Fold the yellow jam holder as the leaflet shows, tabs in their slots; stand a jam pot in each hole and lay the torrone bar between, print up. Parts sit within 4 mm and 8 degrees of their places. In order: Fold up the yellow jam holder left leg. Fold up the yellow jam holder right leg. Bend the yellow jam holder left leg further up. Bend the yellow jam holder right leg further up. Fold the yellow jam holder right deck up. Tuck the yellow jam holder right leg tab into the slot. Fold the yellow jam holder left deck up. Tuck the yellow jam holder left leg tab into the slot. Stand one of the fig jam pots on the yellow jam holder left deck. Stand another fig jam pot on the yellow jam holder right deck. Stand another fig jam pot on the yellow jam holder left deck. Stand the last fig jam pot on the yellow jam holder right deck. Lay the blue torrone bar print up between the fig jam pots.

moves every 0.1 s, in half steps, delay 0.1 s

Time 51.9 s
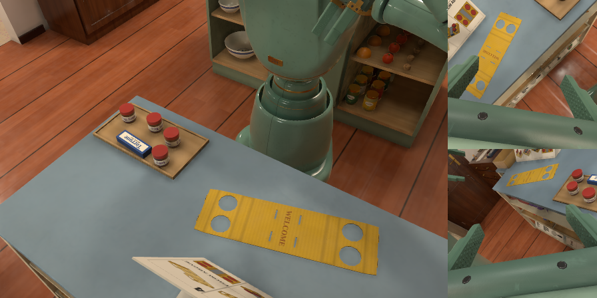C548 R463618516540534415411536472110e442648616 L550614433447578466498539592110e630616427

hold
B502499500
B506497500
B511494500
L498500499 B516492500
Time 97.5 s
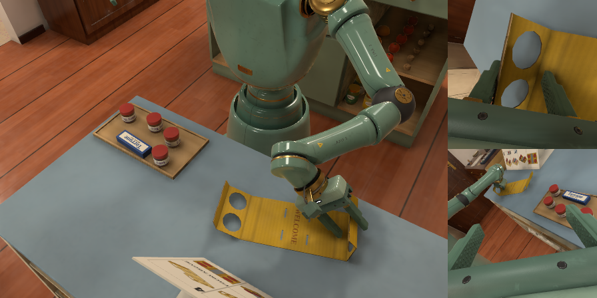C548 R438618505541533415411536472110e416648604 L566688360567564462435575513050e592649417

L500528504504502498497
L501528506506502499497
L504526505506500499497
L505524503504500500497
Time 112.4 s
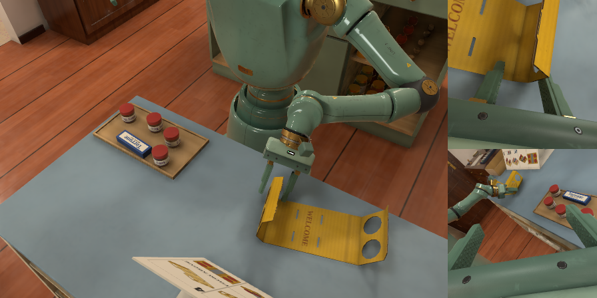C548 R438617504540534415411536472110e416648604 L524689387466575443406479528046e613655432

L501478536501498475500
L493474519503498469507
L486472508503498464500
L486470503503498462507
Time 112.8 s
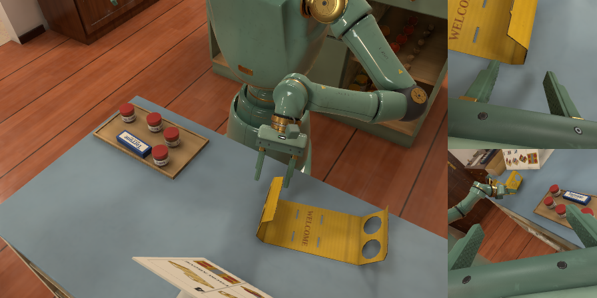C548 R438618504540534415411536472110e416648604 L523683393485581443404501527059e601659426

L485468502503500462500
L481468500503500462507e421454442
L480468497501500463500e431416434
L484466492500498465503e438400441
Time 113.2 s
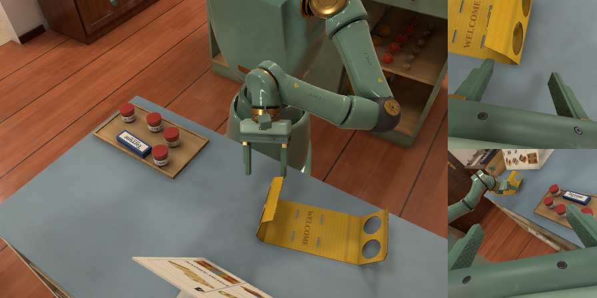C548 R438618504540534415411536472110e416648604 L520678393506582444407525527073e584650414

L485472474500498469500e447416460
L481478455502498478500e455446477
L477488431502500489500e465484492
L475496419e472504499
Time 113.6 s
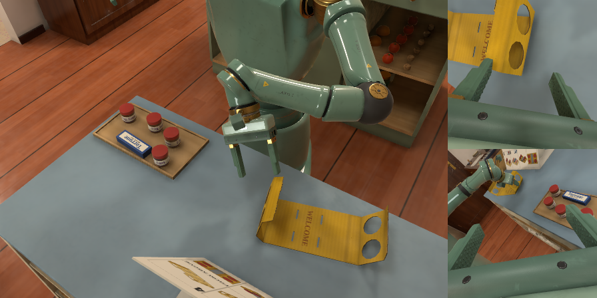C548 R438618504540534415411536472110e416648604 L516672385523580444414543526076e573638409

L484498446500500500500
L494498482
L498498499499502502500
hold
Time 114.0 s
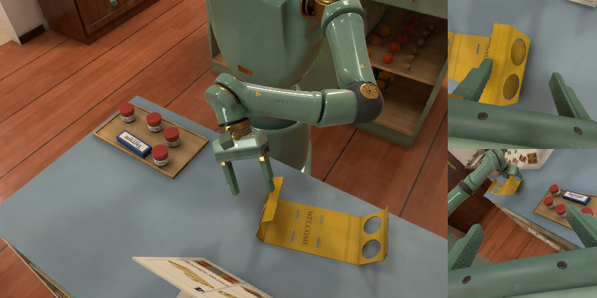C548 R438618504541534415411536472110e416648604 L513672376524579444414544525076e571638409

hold
L508502498
L515504495e514494499
L509516496e513494498
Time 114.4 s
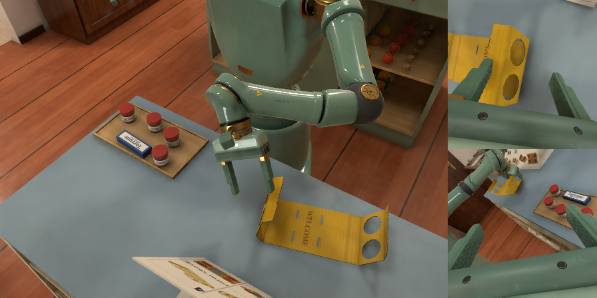C548 R438618504541534415411536472110e416648604 L514673375524579444414544526076e573638409

L503526499
L514524497
L529516492
L534514490
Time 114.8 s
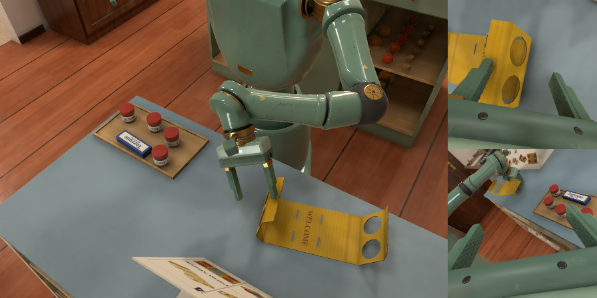C548 R438618504541534415411537472110e416648604 L516677374524579444414544526076e576640409

L534518490
L531522491
L529524492
L525526494
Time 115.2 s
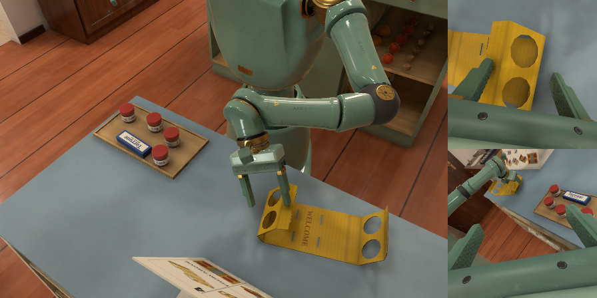C548 R438618504541534415411536472110e416648604 L523681372524580444414544526076e583642411

L522526495
L513518498
hold
L500500500
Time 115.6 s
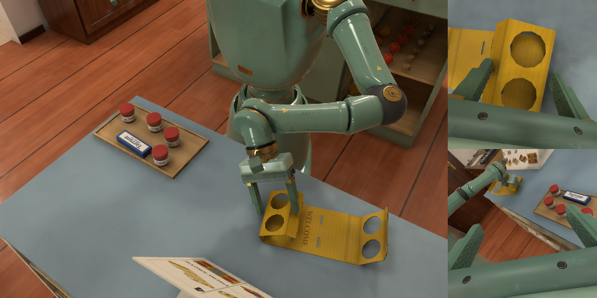C548 R438618504541534415411536472110e416648604 L527686371523580444414544526076e585643412

hold
L502500501500500500493
L504502500501500503500
L507504500500500507500
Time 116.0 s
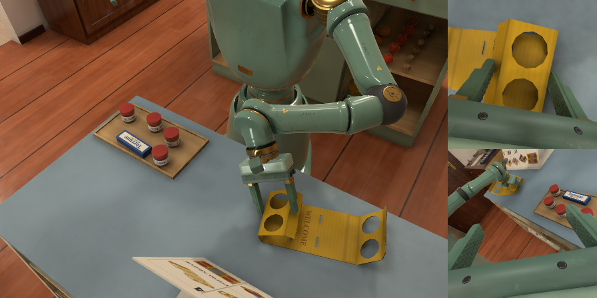C548 R438618504541534415411536472110e416648604 L527686371523580444414543526070e586643412

L508508498503500514500
L509510496506500520500
L511512497506500525500
L508512498506500525500
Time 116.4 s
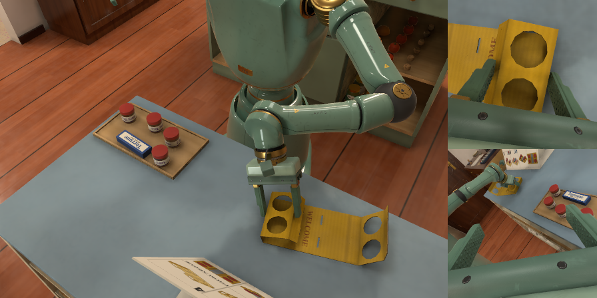C548 R438618504541534415411536472110e416648604 L529688371512584447409530527070e593642414

L507512497507500523500
L506512499507500523500
L506512499506500520500
L504510500504500517500
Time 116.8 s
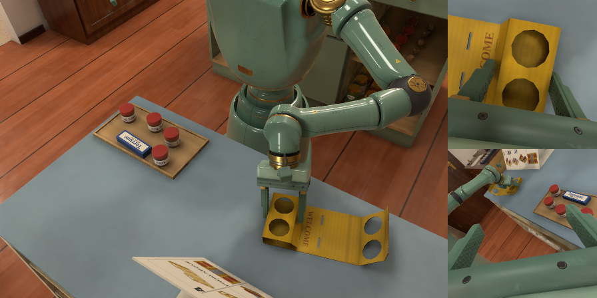C548 R438618504541534415411536472110e416648604 L530691370498588452405513528070e601640417

hold
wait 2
L498502499
L497504501
hold
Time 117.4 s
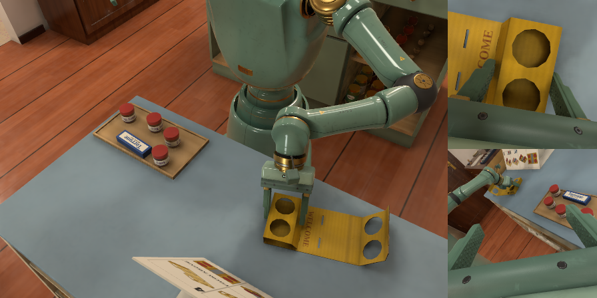C548 R438618504541534415411536472110e416648604 L530692370495588452405510528070e602640417

hold
hold
L499506502
L499508502
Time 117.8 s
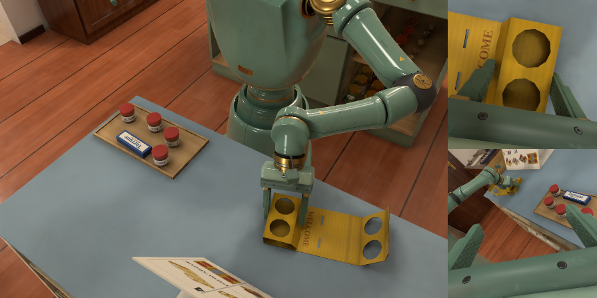C548 R438618505541534415411536472110e416648604 L530692370495587452405510528070e602640417

hold
L499510502
hold
hold
L499510502
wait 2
L499506502
L499502502
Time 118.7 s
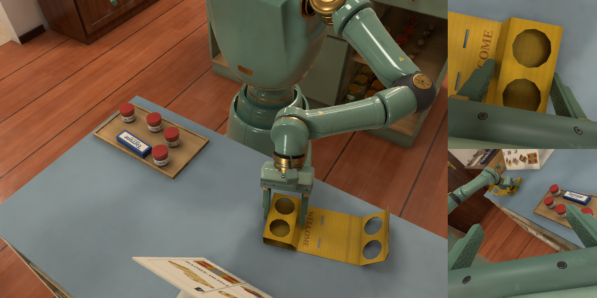C548 R438618505541534415411536472110e416648604 L530692370495587452405510528071e602640417

L499500502
L497498501
L497496501
hold
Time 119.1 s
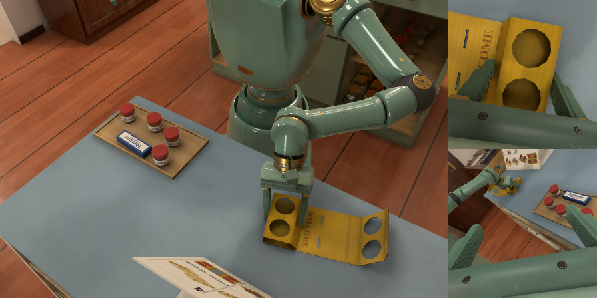C548 R438618504541534415411536472110e416648604 L530692370495588452405510528070e602640417

hold
L502498501501500503497
L502498501502500501509
hold
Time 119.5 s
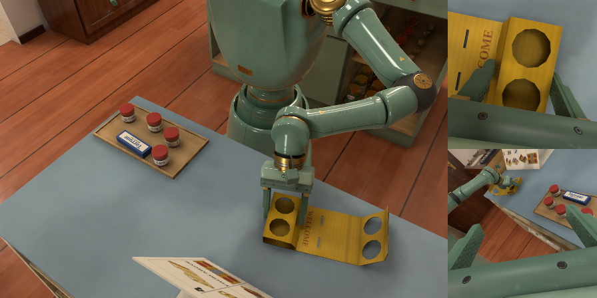C548 R438618504541534415411536472110e416648604 L530691370495588453405509528069e602640417

L500500500500500500497
L500500500499500502509
L499500502499500502497
hold
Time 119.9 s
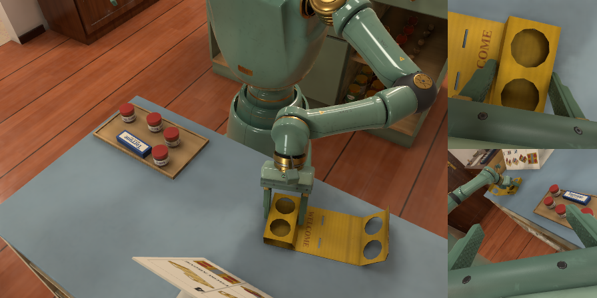C548 R438618504541534415411536472110e416648604 L530692370494588452404509528069e602640417

hold
L500498500500500500497
hold
hold
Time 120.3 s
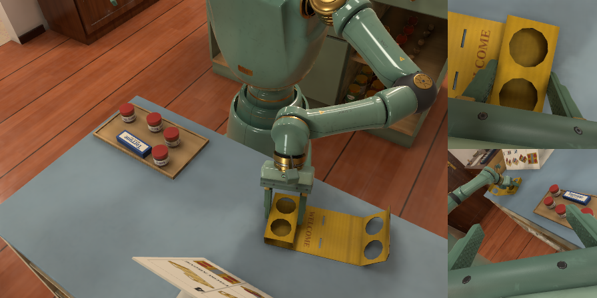C548 R438618504541534415411536472110e416648604 L530692370494588452404509528063e602640417

L502502501
L503504499499500497500
L503506499
L503508499499500497500
L503506499499500497496
L503504499501500498509
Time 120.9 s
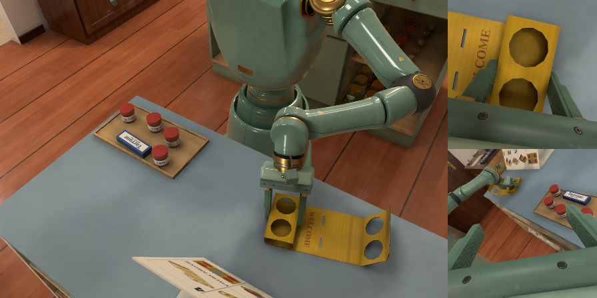C548 R438618504541534415411536472110e416648604 L530692370496587452405511528063e602640417

hold
hold
L502502501
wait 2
L502504501498500492500
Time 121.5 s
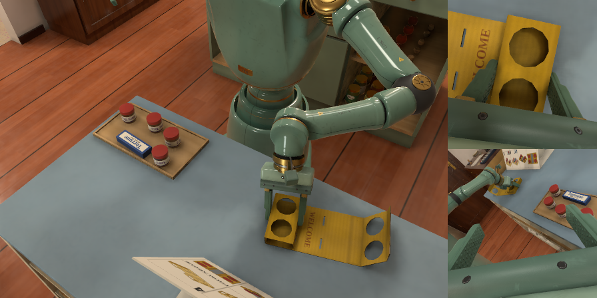C548 R438618504541534415411536472110e416648604 L531693370496588452405512528063e602640417

L504506500497500486500
hold
L503506499
L503508499
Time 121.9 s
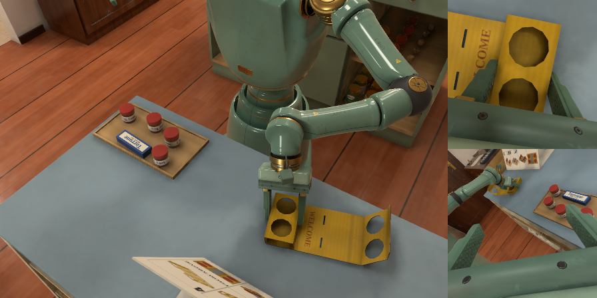C548 R438618505541534415411536472110e416648604 L531693370500587451405516528064e600641417

hold
L503510499502500501500
L503510499502500504500
L503510499503500507500
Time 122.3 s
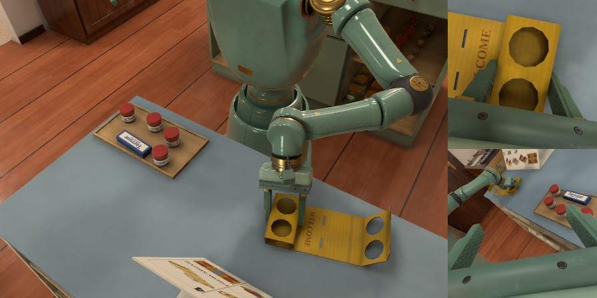C548 R438618505541534415411536472110e416648604 L531693370498587451405513528064e601641417

L503510499504500509500
L503510499504500509500
L503508499502500508500
hold
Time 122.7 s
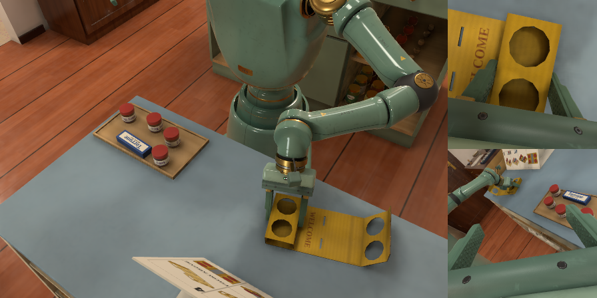C548 R438618505541534415411536472110e416648604 L531694370492588453404506529064e604640418

L503506499
L503506499502500501500
hold
hold
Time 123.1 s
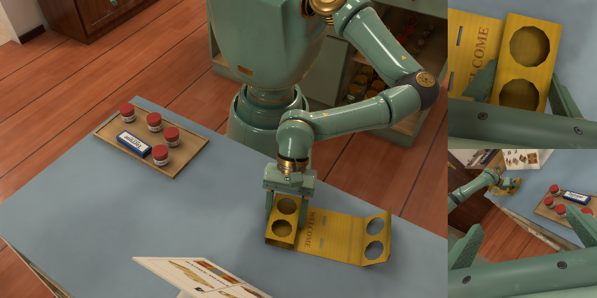C548 R438618505541534415411536472110e416648604 L531694370491588453404505529064e604639418

L503502499
L504500500
L503498499501500498500
L502496501501500498514
L500496500500500500503
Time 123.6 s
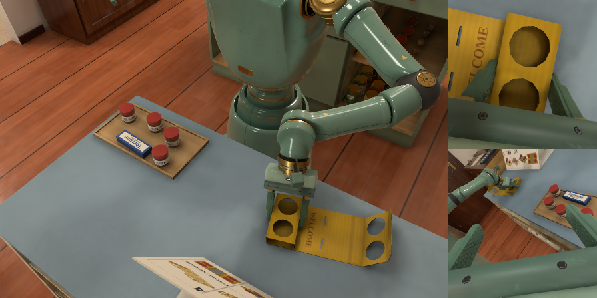C548 R438618504541534415411536472110e416648604 L531694370491588454404506529069e604639418

L503496499500500500497
L503498499500500500497
hold
hold
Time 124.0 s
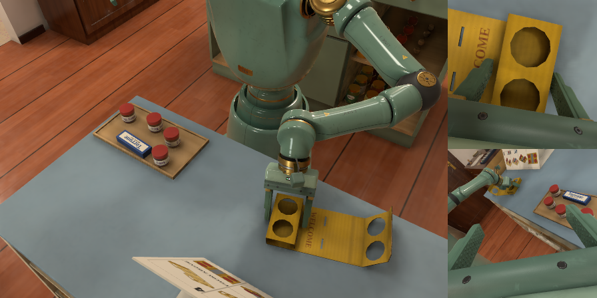C548 R438618504541534415411536472110e416648604 L531693370491588454404506529070e604639418

L499500502500500500497
hold
hold
L502498501
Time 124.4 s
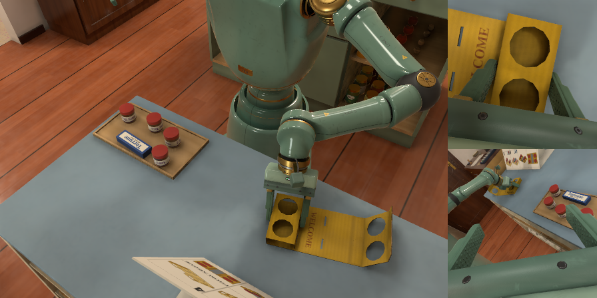C548 R438618504541534415411536472110e416648604 L531693370491588454404506529067e604639418

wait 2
L500502500
L500504500501500503500
L500504500
L500502500501500503500
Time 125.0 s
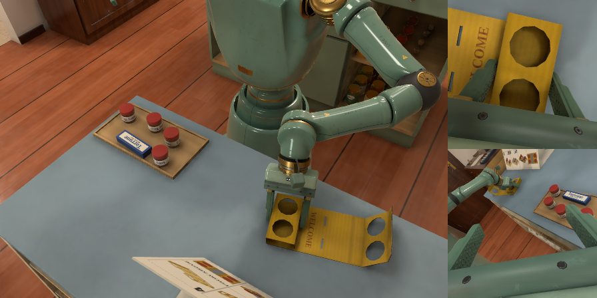C548 R438618504541534415411536472110e416648604 L531694370490588454404504529067e605639419

L502502501
L502502501
hold
hold
L500502500502500501504
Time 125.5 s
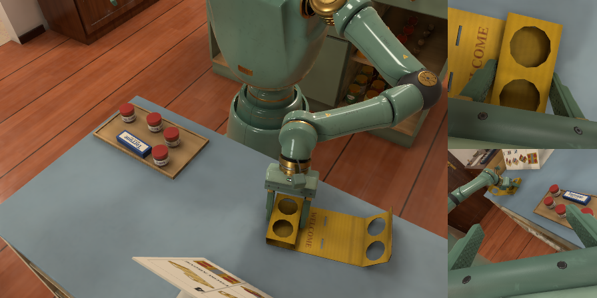C548 R438618504541534415411536472110e416648604 L531694370489588454404503529068e605639419

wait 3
L502502501
hold
hold
L502498501
L502496501
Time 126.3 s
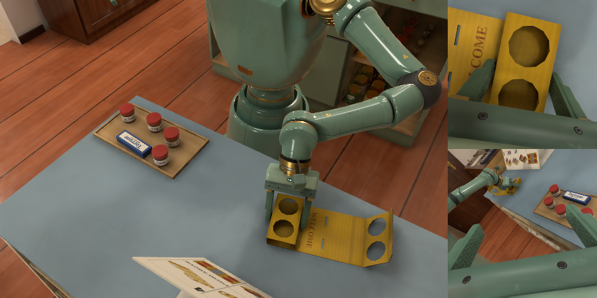C548 R438618504541534415411536472110e416648604 L531694370489588455404503529071e605639419

L503494499
hold
L503498499
hold
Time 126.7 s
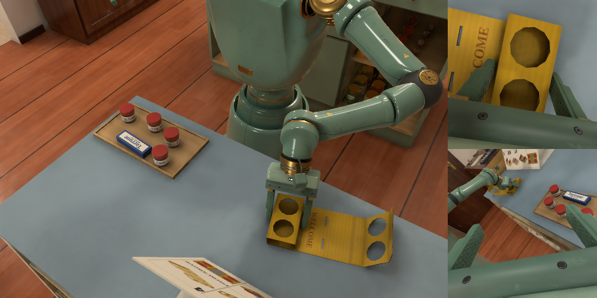C548 R438618504541534415411536472110e416648604 L532693370489588455404503529071e606638419

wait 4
L499498502
hold
hold
hold
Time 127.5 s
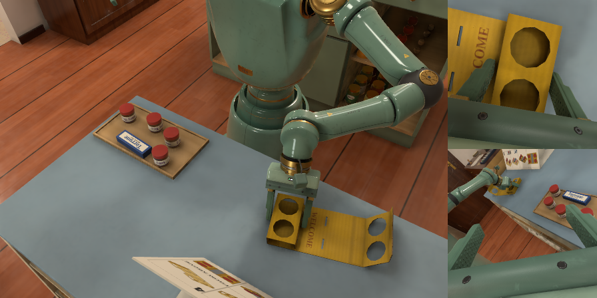C548 R438618504541534415411536472110e416648604 L532693370489588455404503529071e606638419

L501506503500500507491
L502512501502500513474
L504510500505502515500
L506512499507500519500
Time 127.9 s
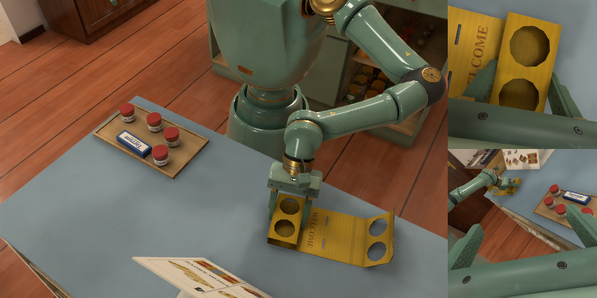C548 R438618505541533415411536472110e416648604 L532693370485588455404499529063e608637420

L505514496
L504516498506500513490
L497510501505502510490
L493504503504502505515
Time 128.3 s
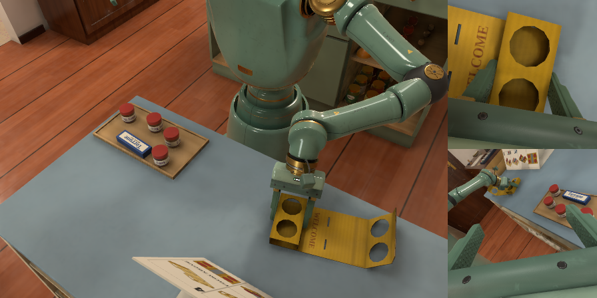C548 R438618505541533415411537472110e416648604 L533693370484588455404498529063e609637420

L492500502503500499500
L493494503501500498500
L498492503500500500500
hold
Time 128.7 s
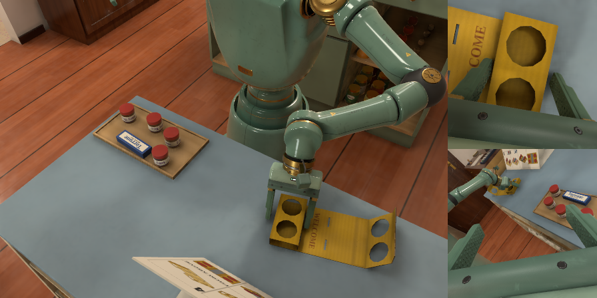C548 R438618504541534415411536472110e416648604 L532693370487588455404500529078e607638419

hold
hold
hold
hold
L512472515498500499513
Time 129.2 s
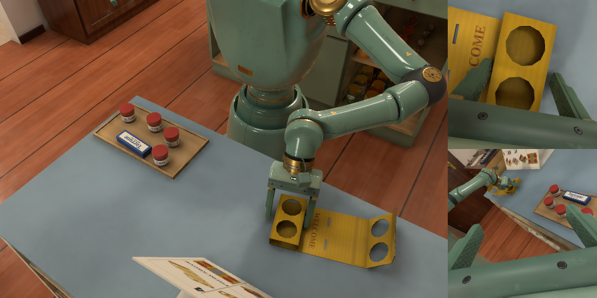C548 R438618504541534415411536472110e416648604 L532693370486588455404500529078e607637420

L526450530497500501519
L543454533494502501500
L559474530490502501505
L574492525486500503500
